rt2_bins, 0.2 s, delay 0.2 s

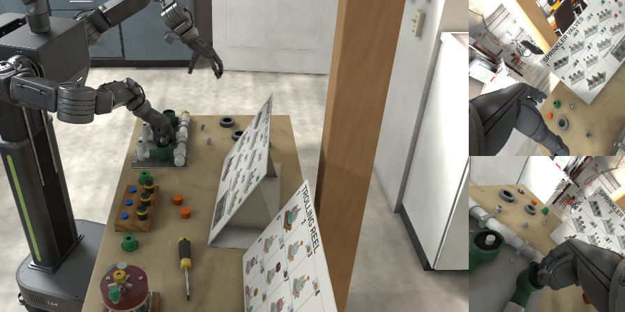R 444 -5 85, 0 0 -100, 97 24 0, 4, tips 13 30 105, 20 47 106, 5 48 106, -9 36 47, -18 35 42. L 555 124 279, 0 0 -100, -100 0 0, 81, tips 13 10 103, 18 -89 104, 3 -90 105, -11 -90 102, -24 -88 86. Base. Camera 1089 -1310 995, -24 79 -56, 96 29 1

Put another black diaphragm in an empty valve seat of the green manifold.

0 128 128 125 128 128 128 255 128 128 128 128 128 128 128 128 128 128 128 128 128 128 128 128 128 128 128 128 128 0 128 128 128 128 128 128 128 128 128 128 128 128 128 128 128 128 128 128
